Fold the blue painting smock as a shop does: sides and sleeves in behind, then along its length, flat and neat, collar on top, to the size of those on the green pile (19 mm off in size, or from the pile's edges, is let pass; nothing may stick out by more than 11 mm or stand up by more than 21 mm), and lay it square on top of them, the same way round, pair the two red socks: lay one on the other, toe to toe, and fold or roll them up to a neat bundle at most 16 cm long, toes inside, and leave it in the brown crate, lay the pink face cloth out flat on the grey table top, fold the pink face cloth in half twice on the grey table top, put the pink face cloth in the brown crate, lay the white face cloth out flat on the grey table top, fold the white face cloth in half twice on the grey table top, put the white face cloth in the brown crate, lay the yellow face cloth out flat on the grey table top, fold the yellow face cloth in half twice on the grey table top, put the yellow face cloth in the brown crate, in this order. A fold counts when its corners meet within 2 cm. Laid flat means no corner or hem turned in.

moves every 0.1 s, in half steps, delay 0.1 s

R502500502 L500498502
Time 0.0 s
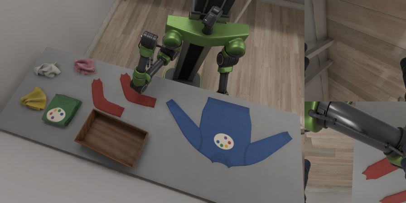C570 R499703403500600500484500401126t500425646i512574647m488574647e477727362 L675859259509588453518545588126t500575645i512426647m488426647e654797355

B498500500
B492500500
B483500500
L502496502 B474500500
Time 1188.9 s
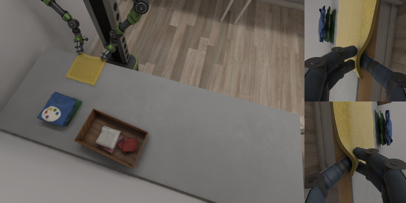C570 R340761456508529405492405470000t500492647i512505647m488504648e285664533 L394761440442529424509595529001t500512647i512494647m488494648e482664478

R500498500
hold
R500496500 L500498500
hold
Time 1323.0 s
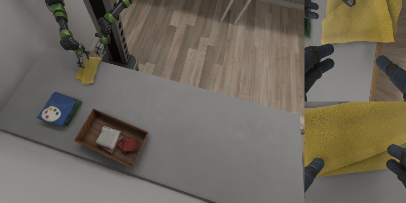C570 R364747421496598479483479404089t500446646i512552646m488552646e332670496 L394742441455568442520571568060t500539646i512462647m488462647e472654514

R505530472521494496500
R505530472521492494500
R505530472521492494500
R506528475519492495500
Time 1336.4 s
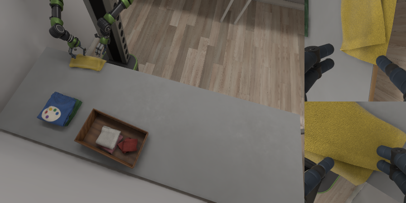C570 R347747440491596475413480454060t500461645i512538646m488538647e324669529 L394744441456569443521570569060t500539646i512462647m488462647e471655514

R487494516490474512500 L500506500504500501500
R489494514490474512500 L500506500504500499500
R487494516490474512500 L500506498
R487494516490472512500 L498508498502500498500
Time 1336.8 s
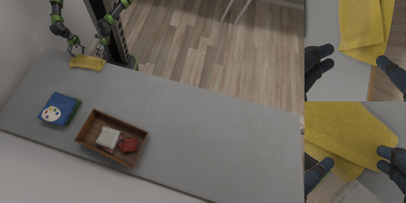C570 R345746442489594468422472444060t500461645i512538646m488538647e322668532 L394745441456571444521568570060t500539646i512462647m488462647e470655514

R487494516490472512500 L500508498
R489496518490474510500 L500508500502500498500
R491500519488474510500 L500506500504500499500
R492506521486474508500 L498506500
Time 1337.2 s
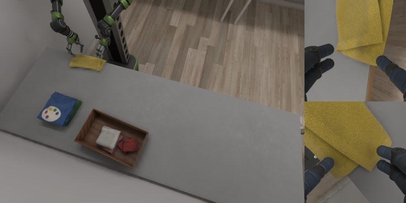C570 R343745445489591460435463434060t500461645i512538646m488538647e321667537 L394746441457572445521567571060t500539646i512462647m488462647e468656514

R494510521485474506500 L498506500504500499500
R494512523485474504500 L500508500
R494512521485474504500 L500508500504500499500
R494512521487472506500 L500508500
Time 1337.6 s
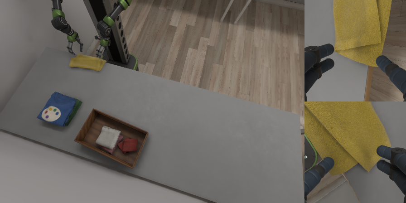C570 R342747449493587450448455428060t500461645i512538646m488538647e319664543 L394747440457573447522565572060t500539646i512462647m488462647e467657514

R494510521487472506500 L500508500504500499500
R494510521487474506500 L500508498
R494512521485474504500 L500508498504500499500
R494512521485474504500 L500506498
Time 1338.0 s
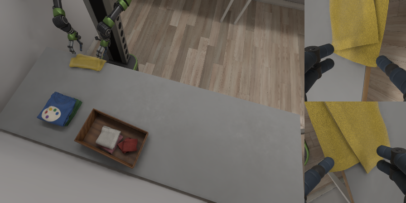C570 R341749452499582443462447424060t500461645i512538646m488538647e318662549 L394749440458575448522564574060t500539646i512462647m488462647e465658514

R494512523485474506500 L500506500504500499500
R494512521487474506500 L500508500
R497518518489482504500 L499516504
R500522512 L501524506500500500500
